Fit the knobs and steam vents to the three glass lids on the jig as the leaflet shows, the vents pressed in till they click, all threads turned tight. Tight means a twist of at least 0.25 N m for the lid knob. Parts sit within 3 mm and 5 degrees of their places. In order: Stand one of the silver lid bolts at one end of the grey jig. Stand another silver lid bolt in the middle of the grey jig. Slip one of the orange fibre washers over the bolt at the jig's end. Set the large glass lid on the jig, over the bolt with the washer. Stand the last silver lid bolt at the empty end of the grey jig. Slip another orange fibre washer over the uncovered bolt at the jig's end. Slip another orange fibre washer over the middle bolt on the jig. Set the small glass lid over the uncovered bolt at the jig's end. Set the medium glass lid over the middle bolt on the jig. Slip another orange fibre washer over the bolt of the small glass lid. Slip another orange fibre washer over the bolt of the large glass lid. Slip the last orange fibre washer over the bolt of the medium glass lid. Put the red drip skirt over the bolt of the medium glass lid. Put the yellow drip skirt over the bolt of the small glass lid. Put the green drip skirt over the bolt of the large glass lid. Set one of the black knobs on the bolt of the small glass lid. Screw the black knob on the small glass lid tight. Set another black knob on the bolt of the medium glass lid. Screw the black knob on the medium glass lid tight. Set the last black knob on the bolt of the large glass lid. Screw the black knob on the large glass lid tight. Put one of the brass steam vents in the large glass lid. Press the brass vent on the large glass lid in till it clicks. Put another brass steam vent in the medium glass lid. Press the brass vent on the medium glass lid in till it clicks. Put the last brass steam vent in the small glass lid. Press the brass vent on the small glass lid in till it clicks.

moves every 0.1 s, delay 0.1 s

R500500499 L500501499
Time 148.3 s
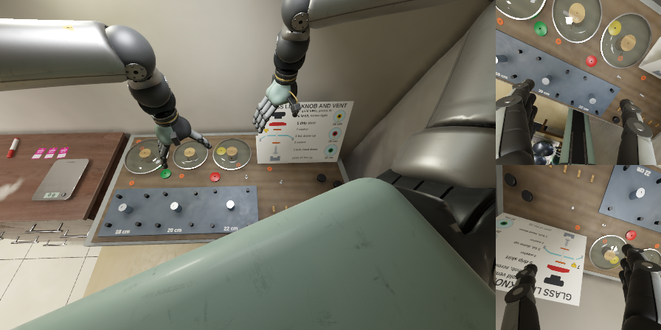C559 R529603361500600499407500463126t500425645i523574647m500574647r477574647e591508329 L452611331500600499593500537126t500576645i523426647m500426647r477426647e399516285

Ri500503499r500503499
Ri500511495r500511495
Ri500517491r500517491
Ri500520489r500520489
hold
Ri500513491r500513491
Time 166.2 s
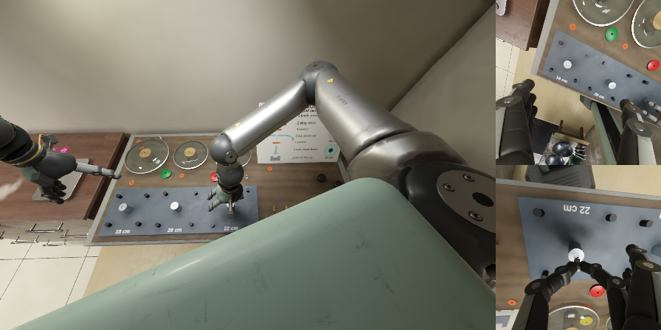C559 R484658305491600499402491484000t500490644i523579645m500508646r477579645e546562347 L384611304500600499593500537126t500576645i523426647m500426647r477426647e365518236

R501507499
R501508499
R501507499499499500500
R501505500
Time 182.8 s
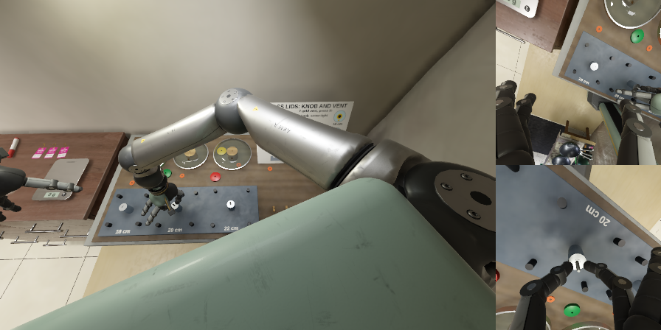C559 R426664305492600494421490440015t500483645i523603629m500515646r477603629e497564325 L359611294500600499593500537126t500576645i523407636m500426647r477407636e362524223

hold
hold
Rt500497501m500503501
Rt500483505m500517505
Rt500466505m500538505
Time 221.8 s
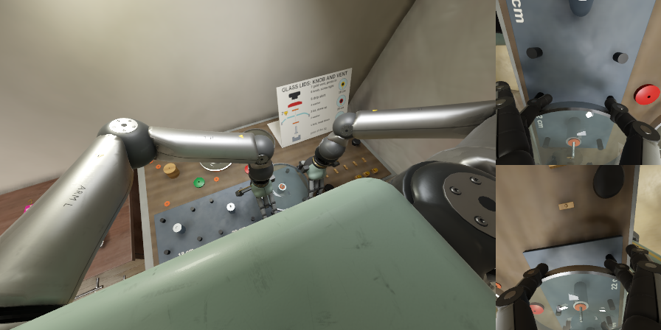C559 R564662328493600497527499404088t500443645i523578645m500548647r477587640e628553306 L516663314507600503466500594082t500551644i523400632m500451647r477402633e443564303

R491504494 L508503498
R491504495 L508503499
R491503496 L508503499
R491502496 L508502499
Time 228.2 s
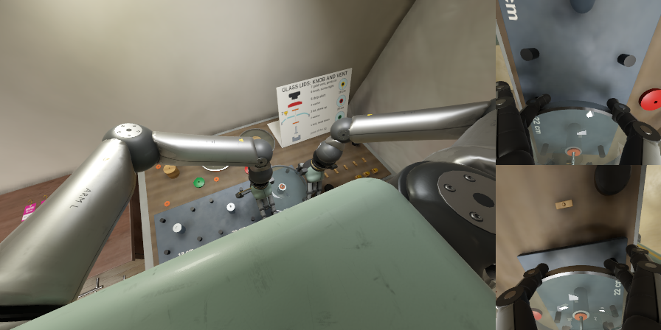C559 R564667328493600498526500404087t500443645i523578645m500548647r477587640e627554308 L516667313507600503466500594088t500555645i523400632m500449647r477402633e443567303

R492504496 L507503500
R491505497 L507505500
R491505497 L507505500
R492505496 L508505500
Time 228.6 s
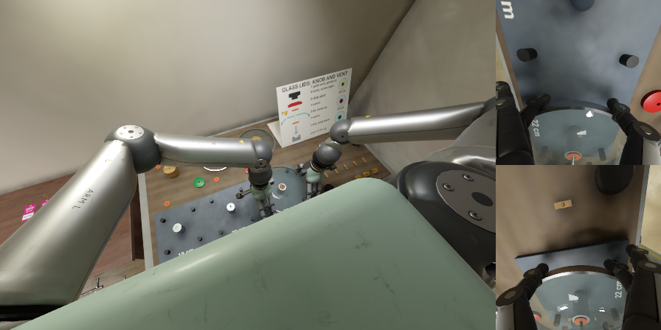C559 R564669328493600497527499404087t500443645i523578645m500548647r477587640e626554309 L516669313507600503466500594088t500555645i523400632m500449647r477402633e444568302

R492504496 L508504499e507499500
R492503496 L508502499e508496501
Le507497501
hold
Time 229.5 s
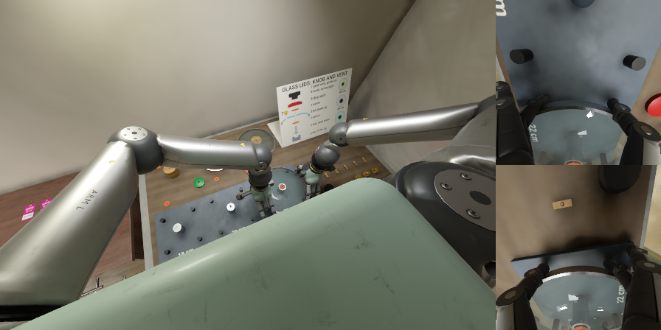C559 R564671328493600498527500404085t500444645i523579645m500547647r477586641e626555310 L516671313507600503466500594089t500555645i523400632m500449647r477402634e445568302

R495499498t500507501i500509495m500498500r500503498 L503499499
R497499498t500510501i500504498m500492500r500498501 L502499498
R498499498t500510501i500498501m500491500 L501499498
R499499498i500495503m500492500r500494504 L499499498t500498500
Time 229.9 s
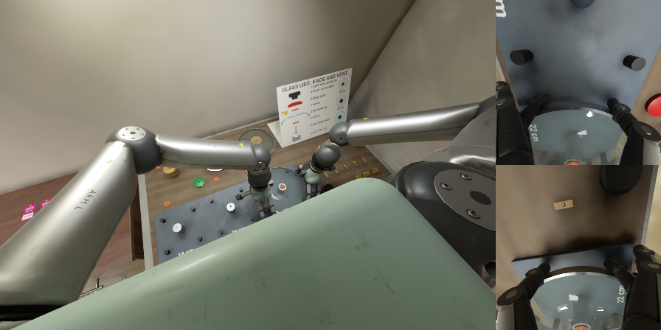C559 R564671328492600497528500404082t500447645i523587641m500546647r477588640e626555309 L515671313508600503466500594089t500555645i523400632m500449647r477403634e444568302

R500499497t500506500i500495503m500499500r500493504 L499499497
R500500497t500503500i500496502m500503500r500495503 L498500497
R500500498t500500499i500499500m500506500r500499500 L498500497
R501500498i500519487m500506499r500521485 L496500497t500500501i500497497m500498500r500496497
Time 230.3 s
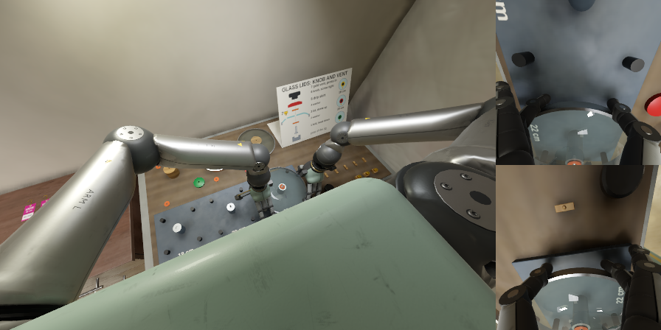C559 R565671328492600497528500404076t500450645i523581644m500544647r477583643e626555309 L515671313508600503467500594088t500555645i523400632m500449647r477403634e443568302

R503500499t500496499i500519488m500507499r500520485 L495500498
Rt500494499i500516489m500507499r500516488 L496501498
Rt500495500i500509493m500505500r500507494 Lt500500499i500497497r500497497
Rr500503498
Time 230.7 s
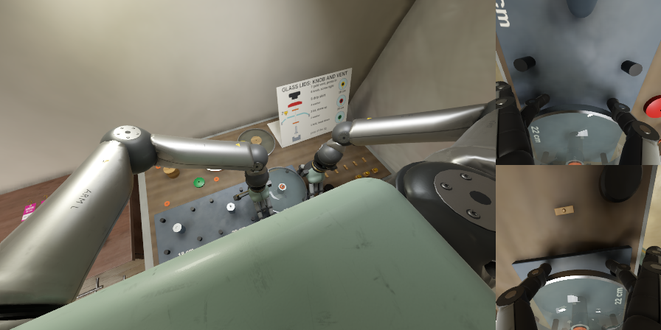C559 R566671329492600497529500404087t500447645i523599632m500551646r477601630e627554308 L514671312508600503467500595090t500555646i523400631m500447647r477400631e442568302

L500500499t500498500i500498498m500501500r500498498
R500495499 L500494499t500495500m500504500
R500488499t500501500i500501499 L499487499t500491500m500508499
R499482499 L499482499t500489500i500497497m500511500
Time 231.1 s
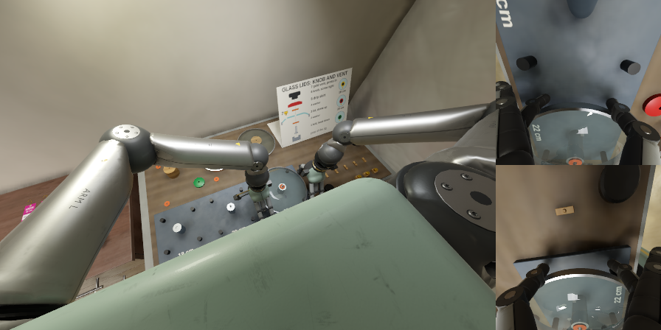C559 R566669328492600497529500404091t500445645i523603629m500553647r477603629e627554307 L514669312508600503467500595086t500552645i523401632m500449647r477398629e442567302

R499479499 L497478501t500491500m500511500
R499475500 L487479506500497499500t500493500m500512500
R497472503 L475482513501494498500t500495500m500512500
R493466512 L462488520501491497500t500495500m500512500
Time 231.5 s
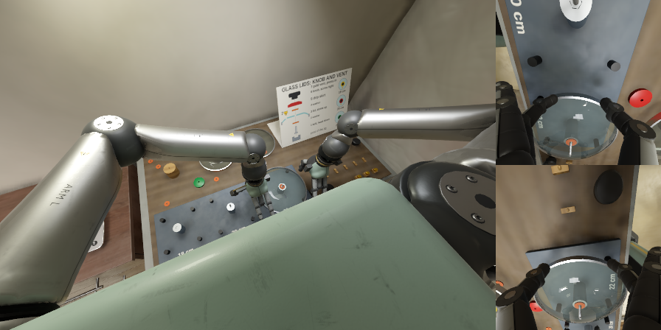C559 R566659329491600497529500404090t500446645i523601630m500553647r477603629e629552304 L510660314509600503465500594063t500543645i523401632m500462647r477398629e437562303

R490463518 L455494525501490496500t500493500m500512500
R490468520 L452497526501490495500t500491500m500512500
R492476517 L452497527501489495500t500489500m500512500
R496488509 L453497527501489496500t500488500m500505500
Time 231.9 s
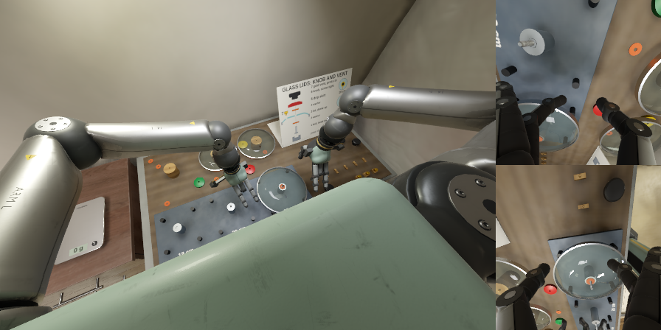C559 R562644337492600497529500404090t500446645i523601630m500553647r477603629e629550305 L491657326514599506451502587043t500536645i523401632m500476647r477398629e418560300

R499496503 L453499527502488496500t500488500m500505500e464496484
L452500526503487496500m500501500e466496483
L451501526503487496500t500490497i500498498m500519493r500502502
R499501498 L452501526503487496500t500499500i500496497m500501500r500499500
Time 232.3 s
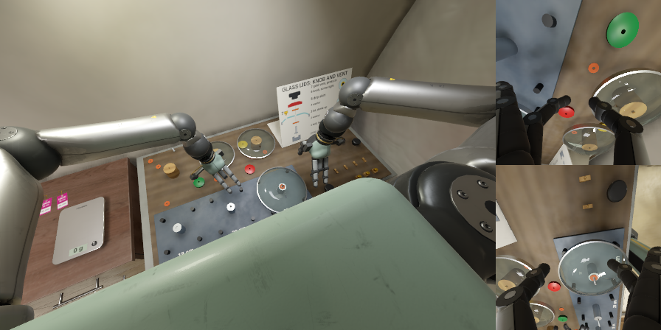C559 R562642339492600497529500404090t500446645i523601630m500553647r477603629e628549306 L471656338519597512436503577026t500524645i523401632m500481647r477398629e402558293

L453502525503487496500t500497500
L453502526503487496500t500490497i500497497m500509496r500501501
L453502526503487496500t500477490i500502502m500530483r500504504
L453502526504487496500t500500501i500499499m500496501r500499499
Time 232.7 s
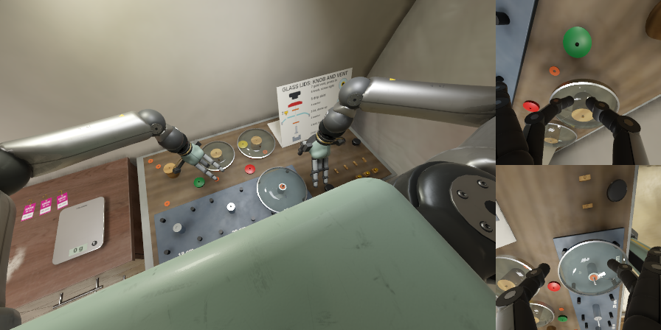C559 R562642339492600497529500404090t500446645i523601630m500553647r477603629e628550306 L451656351522596520422505563011t500518643i523398630m500490644r477398630e391560286

L454503525504487496500t500505503
L456504524503489497500e493501493
L459505523502492498500r500499499e499500499
L462505522502494498500
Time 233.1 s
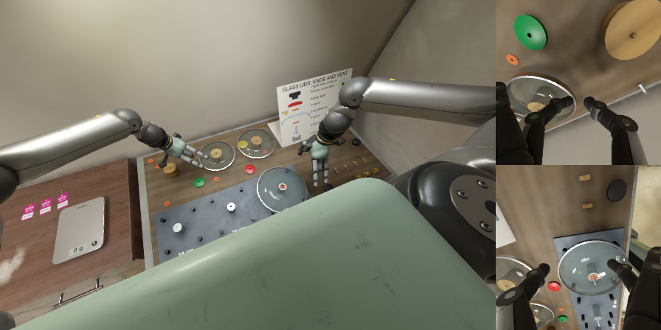C559 R562642339492600497529500404090t500446645i523601630m500553647r477603629e629550306 L432658363523593528413507548017t500518645i523398629m500484646r477397629e386561281

L462505521503494499500
L461505521503494499500
L462506521502494499500
L464507520502494499500
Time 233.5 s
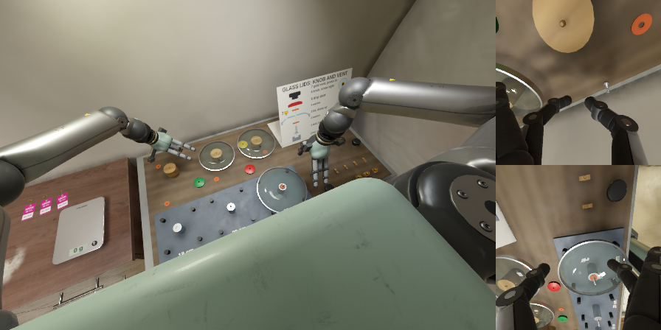C559 R562642339492600497529500404090t500446645i523601630m500553647r477603629e628550306 L415660373522592532409508541019t500519645i523397629m500482646r477398629e387563281

L468508518502494499500
L480510510
L494511502501499500500
L499507499
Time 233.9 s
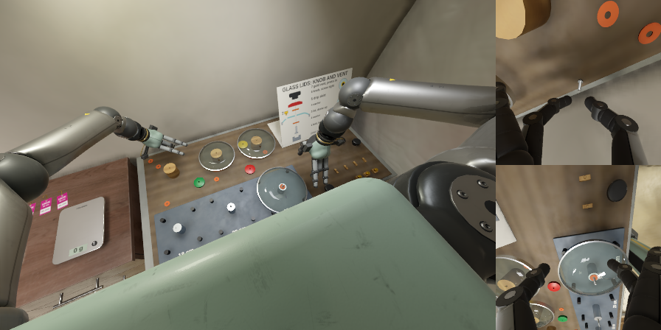C559 R562642339492600497529500404090t500446645i523601630m500553647r477603629e628550306 L404664380521591535407508535019t500519645i523397629m500482646r477398629e392567285

L500503499
hold
hold
hold
hold
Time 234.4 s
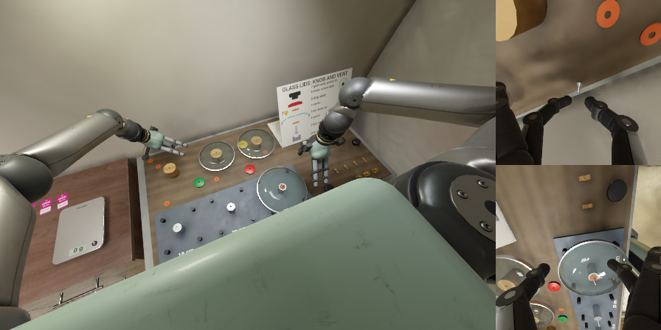C559 R562642339492600497529500404090t500446645i523601630m500553647r477603629e628550306 L404665380521591536407508535019t500519645i523397629m500482646r477398629e393568285

hold
R498500498 L499500498
hold
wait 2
L501504499
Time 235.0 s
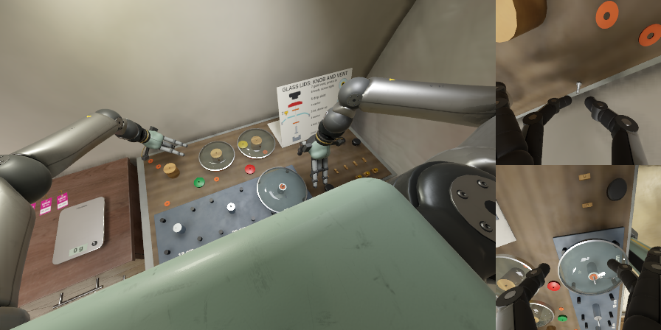C559 R562642338492600497529500404090t500446645i523601630m500553647r477603629e628550307 L404665380521591536407508535019t500519645i523397629m500482646r477398629e393568285

L502509500
L503514502
L502515503
L502514502
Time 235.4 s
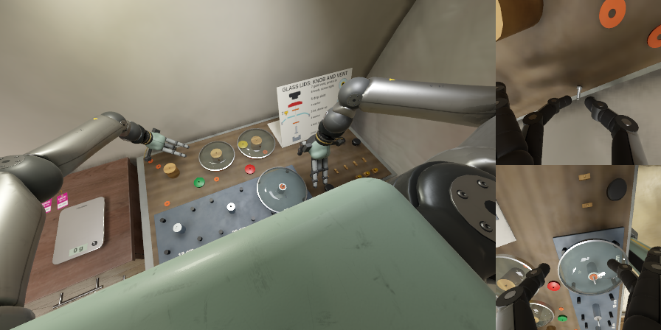C559 R562642339492600497529500404090t500446645i523601630m500553647r477603629e628550307 L405669381521591536407508535019t500519645i523397629m500482646r477398629e396570286

L502511501
L502505500
L500502499
hold
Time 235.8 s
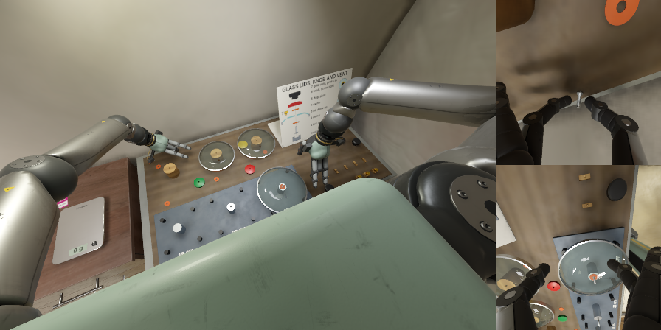C559 R562642338492600497529500404090t500446645i523601630m500553647r477603629e628550307 L405673381521591536407508535019t500519645i523397629m500482646r477398629e400573288

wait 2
Lt500496500m500503500
Lt500495500m500505500
Lt500495500
Lt500495500m500505500
Lt500495500m500505500
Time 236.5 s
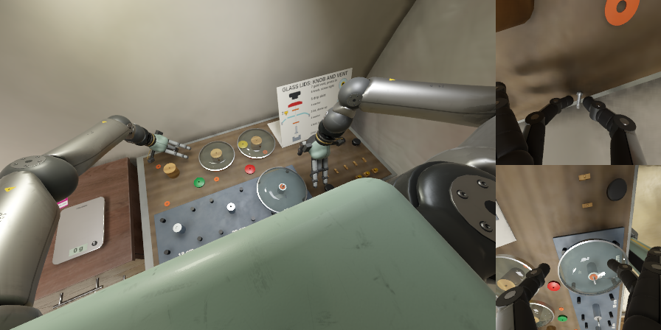C559 R562642338492600497529500404090t500446645i523601630m500553647r477603629e628550307 L405673381521591536407508535012t500516645i523397629m500486646r477398629e400573288

Lt500495500m500505500
Lt500495500m500505500
Lt500495500m500505500
Lt500498499m500504498
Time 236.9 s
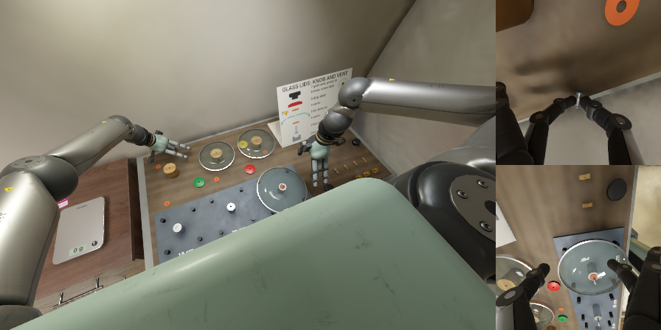C559 R562642338492600497529500404090t500446645i523601630m500553647r477603629e628550307 L405673381521591536407508535003t500511645i523397629m500490647r477398629e400573288

Lt500495497i500504503m500509495r500504503
Lt500491495i500506505m500514492r500506505
Li500506505r500506505
Li500506505m500513494r500506505
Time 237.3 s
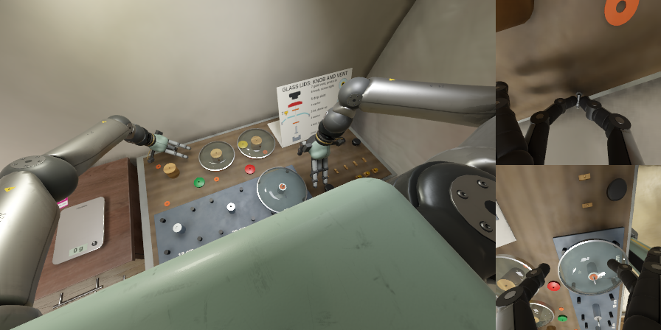C559 R562642338492600497529500404090t500446645i523601630m500553647r477603629e628550307 L405673381521591536407508535001t500510645i523400631m500492646r477401632e400573288

Lt500491496i500506505r500506505
Li500507505r500507505
Li500507504r500507504
Li500507504r500506504
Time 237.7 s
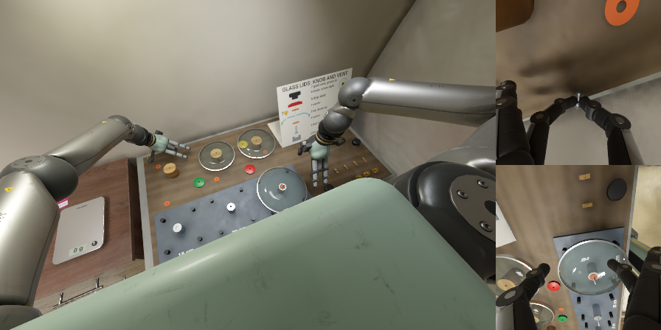C559 R562642338492600497529500404090t500446645i523601630m500553647r477603629e628550307 L405673381521591536407508535000t500510645i523407637m500492646r477407637e400573288

L500497498i500507504r500506504
L500492498i500507504r500507504
L501485492i500507504r500504502
L505477479500501500500
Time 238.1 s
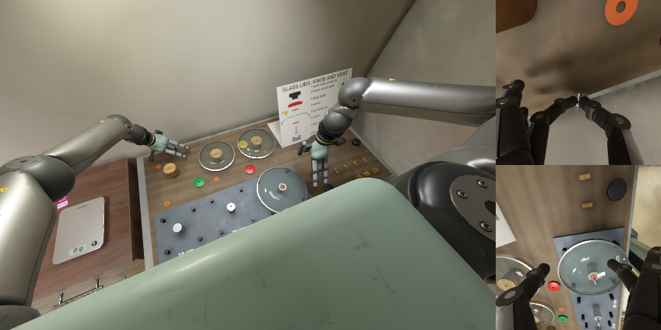C559 R562642338492600497529500404090t500446645i523601630m500553647r477603629e628550307 L406672381521591536407508535000t500510645i523415642m500492646r477415642e398572287

L509471468500502500500i500504502r500502501e457477470
L511469462500502500500e460476468
L512470460500502499500
L513470461500503499500
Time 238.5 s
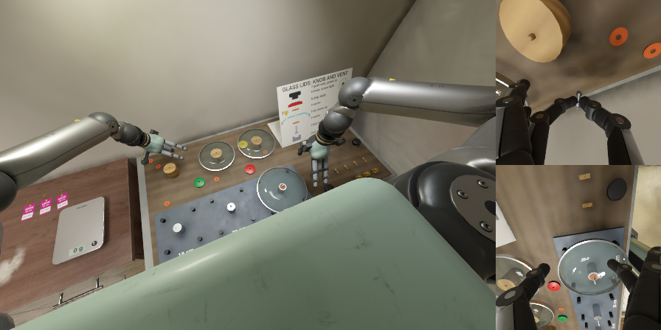C559 R562642338492600497529500404090t500446645i523601630m500553647r477603629e628550307 L409660370521591536407507536000t500510645i523421645m500492646r477418644e382563276

L513473460
L513477457499503500500
L514482454499503500500
L515489453499503499500e484493470
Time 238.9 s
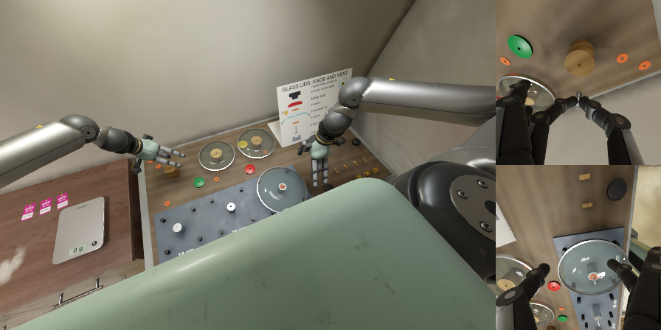C559 R562642339492600497529500404090t500446645i523601630m500553647r477603629e628550307 L414647352522591535408507539000t500510645i523421645m500492646r477419644e370557262

L516495452500504499500e486495470
L515499451500504499500e487495469
L515500450500503500500e489499469
L515499452499503500500e490500470
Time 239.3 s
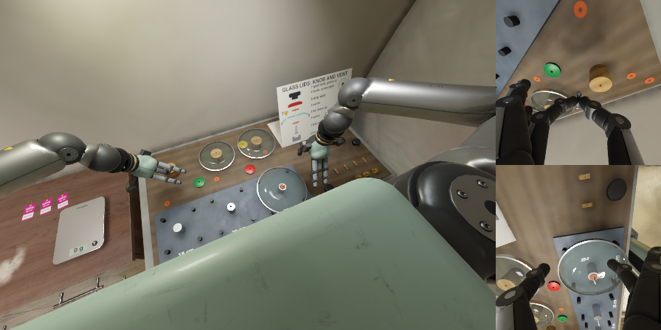C559 R562642339492600497529500404090t500446645i523601630m500553647r477603629e628550307 L420644331525591534411508544000t500510645i523421645m500492646r477419644e363555248

L515501452499503500500e493500473
L514504454500503500500e494502472
L514506456500503499500e496504473
L513508458e496503474
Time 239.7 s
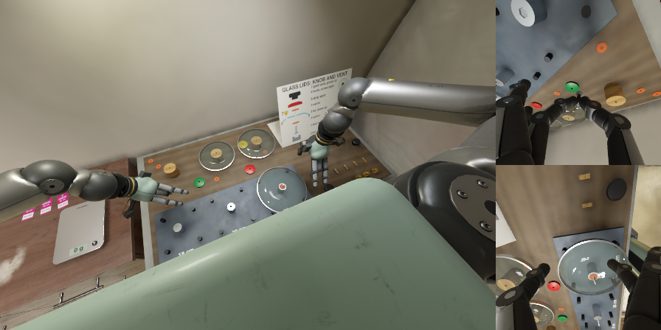C559 R562642339492600497529500404090t500446645i523601630m500553647r477603629e628550307 L426644311525591533412507547000t500510645i523421645m500492646r477419644e359555235

L512509459500502500500
L512509460500502500500
L512510460
L511511462499501500500
